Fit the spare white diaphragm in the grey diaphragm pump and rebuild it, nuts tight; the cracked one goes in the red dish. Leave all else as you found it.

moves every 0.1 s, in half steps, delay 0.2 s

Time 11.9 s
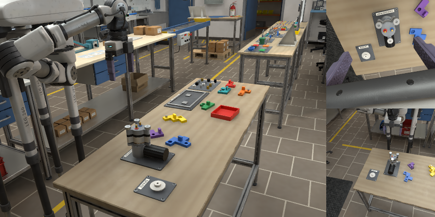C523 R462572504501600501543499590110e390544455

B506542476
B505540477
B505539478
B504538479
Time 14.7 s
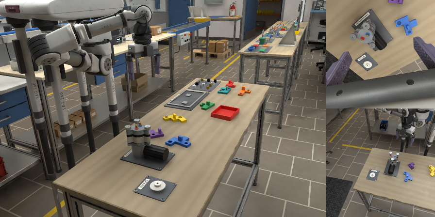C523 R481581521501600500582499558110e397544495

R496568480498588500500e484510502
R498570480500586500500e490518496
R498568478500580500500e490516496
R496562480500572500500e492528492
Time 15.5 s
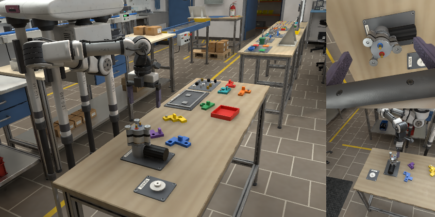C523 R479607513500600501590501457110e390549495

hold
hold
R492498502500498500460
R486498504500498500460
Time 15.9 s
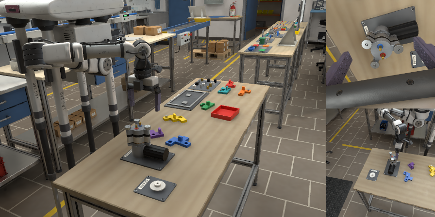C523 R479609513500600500588500452110e390550495

R482500504500498500460
R482502504500498498460
R482504504500496498460
R482506504500496500460
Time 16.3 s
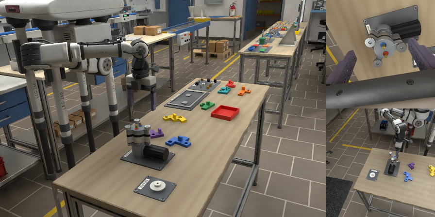C523 R476609513500600500588500453084e388550496

R484508502500498500470
R484512504500498500500
R486514504500496500500
R488516502
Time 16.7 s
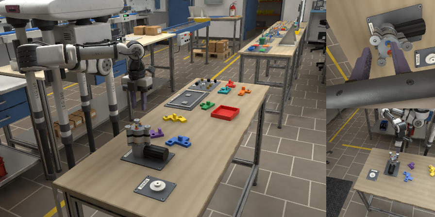C523 R473610514501600500589499455033e384552497

R492516502500498500500
R494518502500498500500
R496518500500496500500
R496520500
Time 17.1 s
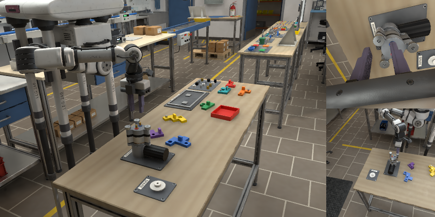C523 R471613515501600500590499457033e381554498

R498518500500498500500
R498520500500498502500
R500526500
R500532500
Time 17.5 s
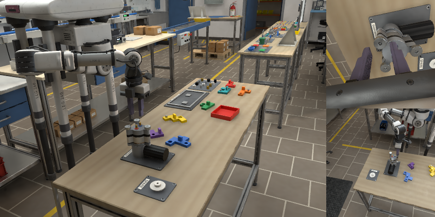C523 R470618515500600500591500458033e381556497

R500534502e500512496
R500530500e500506498
R500518500
R500508500
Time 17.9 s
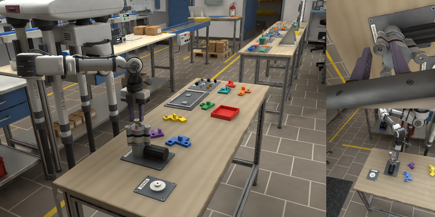C523 R470624515500600500591500459033e381558496

hold
R500500500500500500467
hold
hold
hold
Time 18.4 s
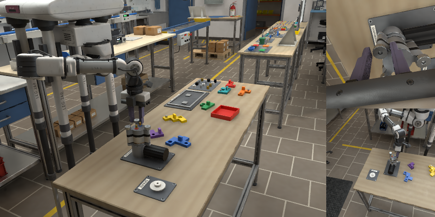C523 R470625515500600500591500459033e382559496

hold
hold
R500500500500500498500
hold
hold
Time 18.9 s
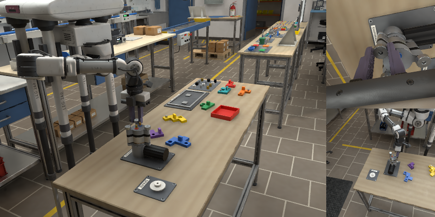C523 R470625515500600500591500459024e382559496

R502500500500452500500
R502500500502404500500
R500500498502378500500e498526496
R500500498500378500500
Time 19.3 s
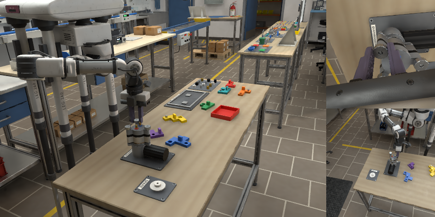C523 R470625515500600500598500478024e382560496

R500500498500376500500
R502500498500376500500e500528494
R502500498500376500500
R502500498500376500500
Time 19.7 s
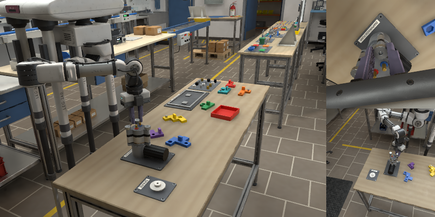C523 R470625515500600500580500559023e381565495

R502500498502378500500e504518498
R502500498502378500500
R502500498502378500500
R502500498502376500500e504520498
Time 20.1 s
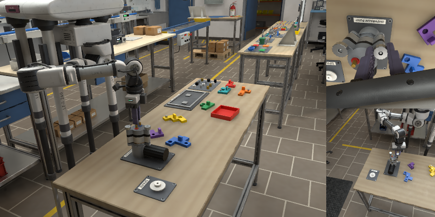C523 R470625515500600500507500600023e381570494

R502500500502378500500
R502500500502378502500
R502500500502378502500e506518496
R502500500502376502500
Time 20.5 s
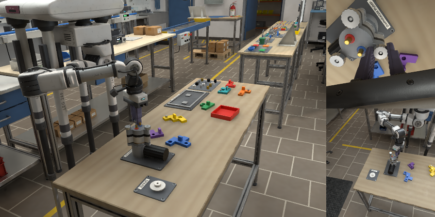C523 R470625515500600500429500571023e382574494

R502500500502376500500
R500500500502378502500e502516498
R500500500502378502500e502500498
R500500500502378502500e498476500
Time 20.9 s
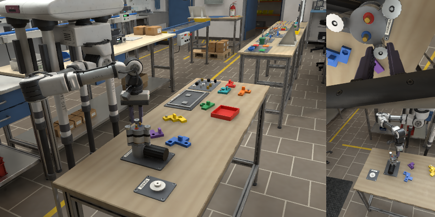C523 R470625515500600500400500492023e382579494

R500500500500376502500e498478500
R500500500500376500500
R500500500502378500500e500514500
R500500500500386502510
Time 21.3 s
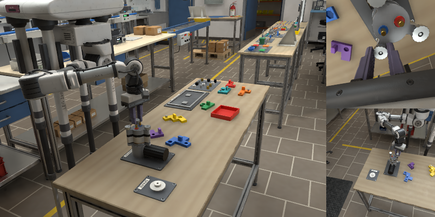C523 R470625515500600500441500419023e382576494

R500500500500426502508
R500500498500468500500
hold
R500500500500508500500
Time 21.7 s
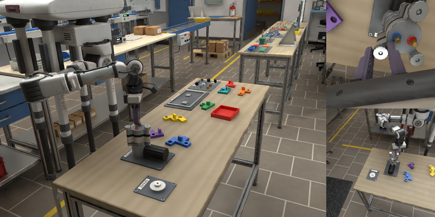C523 R470625515500600500502500400032e383579493

R500500502500552500500e502488500
R500500500500596500500
R498500500500622500500e498480502
R500500500500628500500
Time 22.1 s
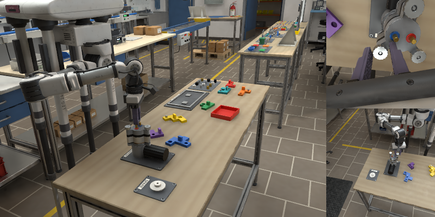C523 R470625515500600500480500402031e383579494

R500500500498628500500e498480500
R500500500498628500500e500476502
R500500500498628500500
R500500500500628498500e494478504
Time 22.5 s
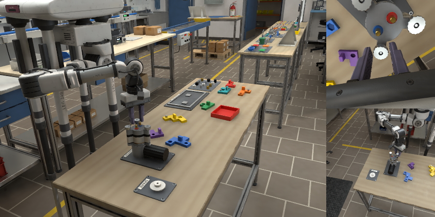C523 R470625515500600500412500453031e382575494

R500496500498628498500
R498500500498628500500
R500502500500628500500e498480502
R502500500500628500500
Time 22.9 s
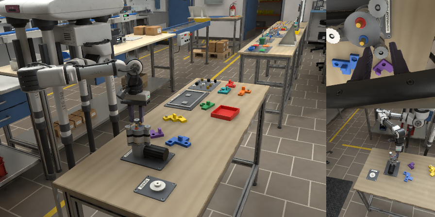C523 R470625515500600499408500540031e382570494

R500500500500628500500e498472504
R500500500498628498500
R498500498498628500500e496470506
R500500500500628500500
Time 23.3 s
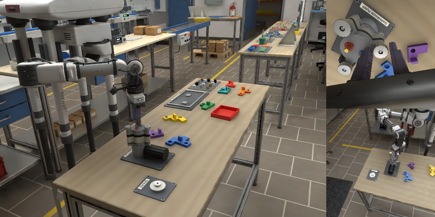C523 R470625515500600500474500597031e382566495

R500500500500628500500e500470506
R500500500498628498500e498468508
R500500500498628498500e500464510
R500498502500628498500
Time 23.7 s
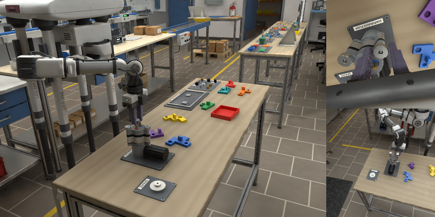C523 R470625515500600500560500580031e382560496

R500500502500628500500e504466508
R500500500500628500500
R502500500500628500500
R500500500500620498489e498500502
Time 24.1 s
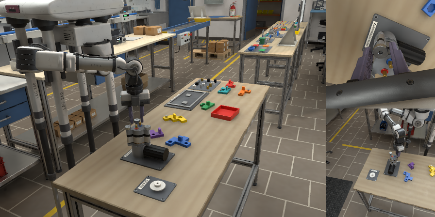C523 R470625515500600500600500503031e382553498

R500500498498578500500
R500500500500532500500
R500500500500506500500e498506498
hold
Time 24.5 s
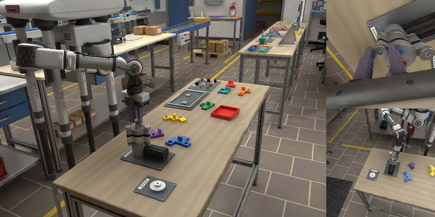C523 R470625515500600500580500440024e382551498

hold
hold
R502500500500450500500
R502500500500400500500
